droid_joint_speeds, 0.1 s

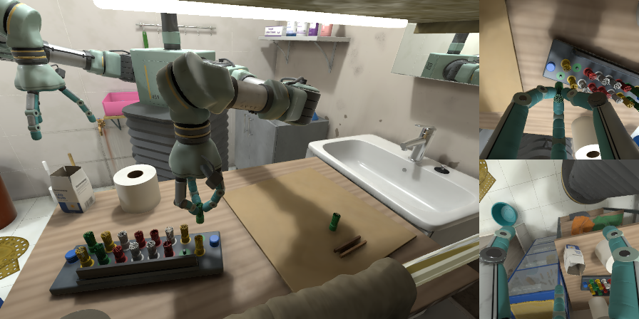R joints 105 25 -84 104 -116 123 128, 449 -81 202, 0 0 -100, 0 100 0, 142, tips 0 -82 147, 71 41 147, -71 41 147. L joints 86 60 -72 95 -138 130 -21, 493 387 114, 0 0 -100, 99 -15 0, 9, tips 0 12 145, 12 -6 146, -10 -7 146. Torso joints 262. Base. Camera 784 590 413, -81 -32 -48, -38 92 3

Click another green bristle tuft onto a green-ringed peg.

[0.00, 0.00, 0.00, 0.00, 0.00, 0.00, 0.00, 0.00, 0.000, 0.000, 0.000, 0.000, 0.000, 0.000, 0.000, 0.000, 0.000, 0.00, 0.00, 0.00, 0.00, 0.00, 0.00, 0.00, 0.87, 0.000, 0.000, 0.000, 0.000, 0.000, 0.000, 0.000, 0.000, 0.000, 0.000, 0.000, 0.000, 0.00]
